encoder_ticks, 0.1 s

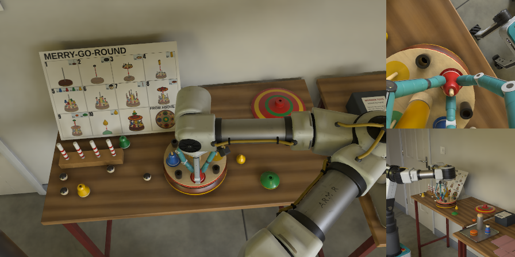R joints 110 62 -103 139 94 -85 -34, 439 -214 88, -1 -1 -100, -34 94 0, 19, tips 0 -15 200, 13 9 199, -15 9 199. Torso joints 264. Base. Camera -40 -152 979, 58 -7 -81, -18 -98 -4
3296,2755,880,3629,3112,1076,1662,19,0,-15,200,13,9,199,-15,9,199,264,0,0,2048

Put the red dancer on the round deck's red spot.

3297,2754,881,3628,3114,1075,1662,35,0,-24,200,21,13,200,-22,13,199,264,0,0,2048
